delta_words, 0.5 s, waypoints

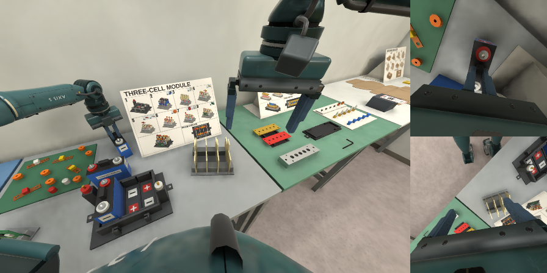R 109 159 221, 0 100 0, -99 0 10, 110. L -400 396 461, 1 100 0, 72 0 69, 14. Base. Camera 495, 0 66 75, 100 0 0

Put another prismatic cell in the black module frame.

R right 0 L right 13 up 69 near 14 cw 1 close 14 B500500500
